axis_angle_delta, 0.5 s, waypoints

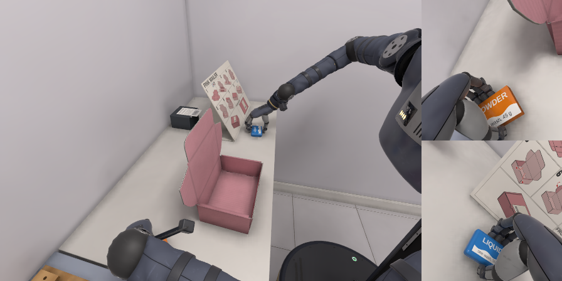R 455 -412 16, 3 0 -100, 99 11 3, 49, tips 15 14 125, 21 78 126, 4 78 126, -13 77 122, -27 76 109. L 660 245 15, 1 -2 -100, -67 74 -2, 54, tips 15 -11 125, 21 -80 126, 4 -80 126, -12 -79 122, -27 -78 109. Base. Camera 413 461 543, 25 -79 -56, -96 -28 -4

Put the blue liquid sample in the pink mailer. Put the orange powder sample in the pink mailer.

right position: 0.0 -0.1 4.1; rotation: -0.91 -0.08 -0.41 0.1; gripper: 3.3; thumb: 0.0 1.9 -0.4; index: 0.0 -1.0 -0.1; middle: 0.0 -0.6 -0.1; ring: 0.0 -0.2 0.0; little: 0.0 -0.3 0.0
left position: 0.0 0.0 4.1; gripper: 3.7; thumb: 0.1 -2.0 -0.3; index: 0.0 1.0 -0.1; middle: 0.0 0.7 -0.1; ring: 0.0 0.1 -0.1; little: 0.0 0.3 0.0
base: 0.0 0.0 0.0
